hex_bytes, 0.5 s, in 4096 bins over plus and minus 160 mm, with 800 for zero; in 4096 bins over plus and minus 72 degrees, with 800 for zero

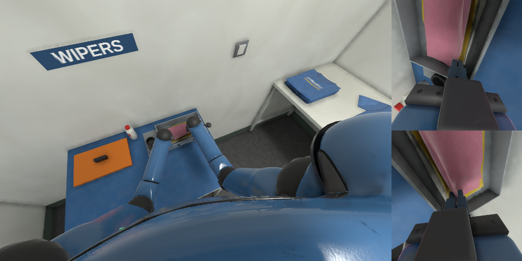R -12 809 508, 0 92 39, -27 -38 89, 8. L -185 810 421, -15 93 34, 37 37 -85, 2. Base. Head -16 58. Camera 853, 0 85 53, 100 0 0

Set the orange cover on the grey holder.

7FE8007E88098157FAC467FF7F17E5800800800C37800800800800800
